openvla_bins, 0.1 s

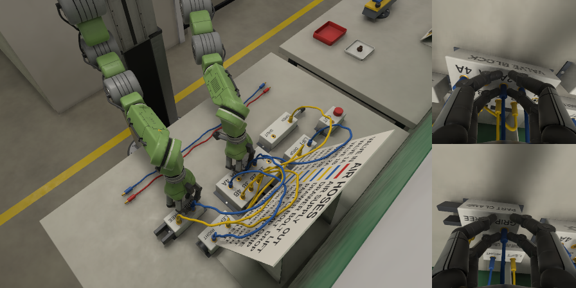R -90 186 928, 15 66 74, 61 -65 46, 20, tips 18 -19 146, 18 18 146, -18 12 143, -18 -12 143. L 88 76 1000, 17 64 75, 55 -69 47, 7, tips 18 14 144, 18 -10 143, -18 -13 145, -18 12 144. Base. Camera 939, -1 -56 -83

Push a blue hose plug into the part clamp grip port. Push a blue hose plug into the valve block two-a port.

128 128 128 128 128 128 58 128 127 129 128 129 129 128 129 129 128 127 129 128 128 128 128 128 128 21 128 136 132 128 115 133 128 111 134 128 145 134 128 128 128
